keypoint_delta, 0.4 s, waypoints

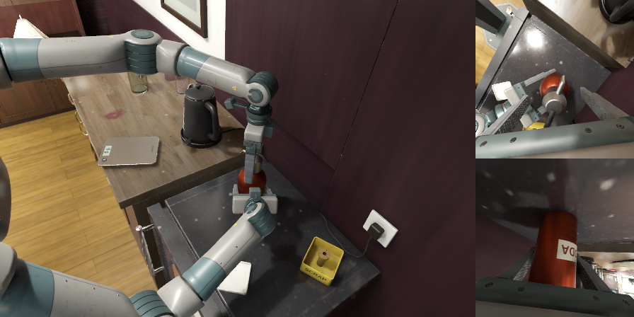R 77 765 684, -2 51 86, -100 0 -2, 90. L 77 638 674, 0 100 0, 25 0 97, 128. Base. Camera 855, 3 68 74, 100 -4 0

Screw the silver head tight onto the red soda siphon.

R500502499490497501510497503 L499500501441500504558500497 B500500500
